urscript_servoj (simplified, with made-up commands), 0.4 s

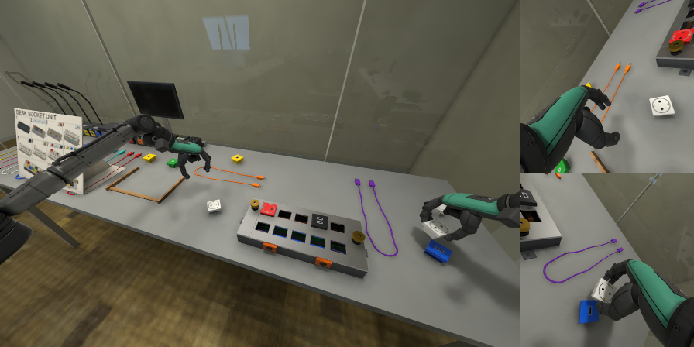R joints 83 95 -84 107 93 -43 -7, 477 -427 883, 0 0 -100, 95 30 0, 40, tips 15 20 124, 24 75 125, 6 75 125, -10 42 56, -22 42 51. L joints 76 51 -59 71 91 -66 -32, 632 287 910, -1 0 -100, -71 71 1, 55, tips 15 -12 124, 24 -82 126, 6 -82 125, -10 -40 66, -22 -39 60. Torso joints 218. Base. Head 5 29. Camera 159 8 1281, 79 8 -61, 9 -100 -2
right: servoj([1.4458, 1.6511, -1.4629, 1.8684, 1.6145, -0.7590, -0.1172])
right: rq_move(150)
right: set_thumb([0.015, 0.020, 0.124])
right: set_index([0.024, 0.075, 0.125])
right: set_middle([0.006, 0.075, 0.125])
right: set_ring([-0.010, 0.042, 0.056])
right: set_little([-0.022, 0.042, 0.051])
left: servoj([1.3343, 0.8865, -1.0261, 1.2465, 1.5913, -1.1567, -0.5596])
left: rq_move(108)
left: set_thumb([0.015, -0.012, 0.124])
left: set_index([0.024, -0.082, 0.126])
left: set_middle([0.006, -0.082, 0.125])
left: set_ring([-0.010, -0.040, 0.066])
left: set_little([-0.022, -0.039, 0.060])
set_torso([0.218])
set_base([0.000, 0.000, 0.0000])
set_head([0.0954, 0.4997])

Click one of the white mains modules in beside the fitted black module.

right: servoj([1.4463, 1.6474, -1.4620, 1.8684, 1.6090, -0.7610, -0.1111])
right: rq_move(189)
right: set_thumb([0.017, 0.041, 0.119])
right: set_index([0.023, 0.064, 0.123])
right: set_middle([0.005, 0.064, 0.122])
left: servoj([1.3345, 0.8823, -1.0262, 1.2363, 1.5930, -1.1577, -0.5662])
left: rq_move(107)
left: set_index([0.023, -0.083, 0.125])
left: set_middle([0.006, -0.082, 0.126])
left: set_little([-0.021, -0.039, 0.060])
set_base([-0.014, -0.052, 0.1628])
